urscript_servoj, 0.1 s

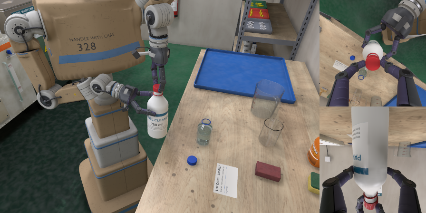R joints 8 -2 -48 111 5 -40 -88, 414 98 166, 71 68 -21, -69 72 0, 69, tips 0 -48 146, 0 37 146. L joints 128 3 -114 81 -72 39 158, 419 101 259, 3 -3 -100, -99 16 -4, 32, tips 0 25 146, 0 -24 146. Torso joints 587. Camera 1027 -214 690, -70 37 -61, 46 89 1
servoj([0.1392, -0.0336, -0.8441, 1.9436, 0.0811, -0.6991, -1.5336]) # right
rq_move(115) # right
set_thumb([0.000, -0.048, 0.146]) # right
set_index([0.000, 0.037, 0.146]) # right
servoj([2.2308, 0.0579, -1.9887, 1.4156, -1.2629, 0.6734, 2.7528]) # left
rq_move(190) # left
set_thumb([0.000, 0.025, 0.146]) # left
set_index([0.000, -0.024, 0.146]) # left
set_torso([0.587])

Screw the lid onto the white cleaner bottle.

servoj([0.1389, -0.0332, -0.8446, 1.9455, 0.0821, -0.6980, -1.5353]) # right
rq_move(145) # right
set_thumb([0.000, -0.022, 0.143]) # right
set_index([0.000, -0.001, 0.135]) # right
servoj([2.2183, 0.0611, -1.9858, 1.4244, -1.2576, 0.6570, 2.7611]) # left
rq_move(220) # left
set_thumb([0.000, 0.015, 0.143]) # left
set_index([0.000, -0.009, 0.142]) # left
